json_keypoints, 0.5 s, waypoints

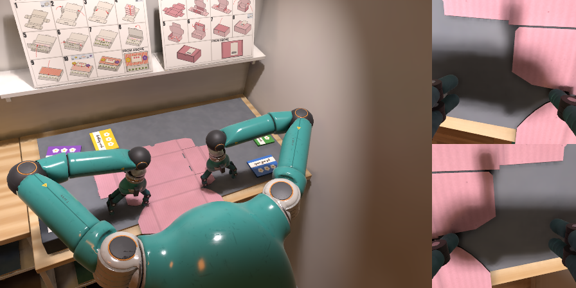R 388 -217 37, 2 -20 -98, -1 -98 20, 100, tips 0 -59 145, 12 58 147, -12 57 146. L 393 140 37, 1 20 -98, -1 -98 -20, 99, tips 0 59 146, 12 -58 147, -12 -58 147. Base. Camera -293 276 1024, 60 -40 -69, -44 -89 13
{"right": {"points": [385.8, -192.8, 154.1, 388.7, -158.2, 24.6, 387.2, -275.4, 48.5], "thumb": [0.0, -59.1, 145.1], "index": [11.5, 57.7, 146.9], "middle": [-11.5, 57.4, 146.4]}, "left": {"points": [391.8, 116.5, 154.6, 392.4, 81.7, 25.2, 393.5, 198.6, 48.7], "thumb": [0.0, 58.6, 145.8], "index": [11.5, -57.7, 146.8], "middle": [-11.5, -57.9, 146.7]}, "base": [0.0, 0.0, 0.000]}

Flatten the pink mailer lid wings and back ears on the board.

{"right": {"points": [394.8, -199.6, 175.6, 396.5, -171.1, 49.9, 397.0, -264.6, 64.2], "thumb": [0.0, -46.7, 145.2], "index": [11.5, 44.3, 146.8], "middle": [-11.5, 41.7, 146.3]}, "left": {"points": [396.2, 141.0, 176.0, 395.6, 112.6, 49.9, 395.2, 207.3, 65.0], "thumb": [0.0, 47.3, 145.8], "index": [11.5, -43.4, 146.7], "middle": [-11.5, -43.2, 146.6]}, "base": [0.0, -0.1, 0.000]}
